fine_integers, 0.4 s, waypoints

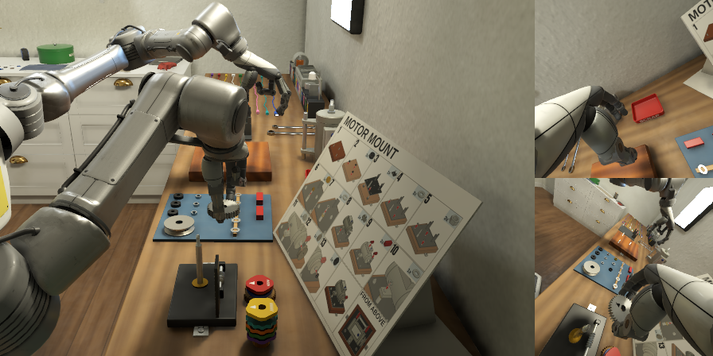R 606 -2 153, 0 3 -100, -4 100 3, 48, tips 13 18 134, 26 82 135, 7 83 136, -11 46 60. L 623 418 205, 2 0 -100, -94 -33 -2, 63, tips 12 -11 134, 26 -90 135, 7 -91 135, -11 -43 71. Base. Camera 774 -746 536, -11 91 -40, 99 13 2
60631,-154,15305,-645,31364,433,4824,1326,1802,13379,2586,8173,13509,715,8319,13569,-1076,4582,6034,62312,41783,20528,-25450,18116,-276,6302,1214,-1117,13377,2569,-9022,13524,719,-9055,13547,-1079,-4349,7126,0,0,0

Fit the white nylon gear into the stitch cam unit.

57219,-4527,14436,-2439,31355,327,3371,1425,2992,13266,2502,7677,13445,695,7677,13438,-1073,4579,6026,62327,41770,20528,-25450,18110,-265,6335,1203,-1149,13375,2568,-8999,13523,715,-9130,13550,-1080,-4381,7054,-11,2,-3
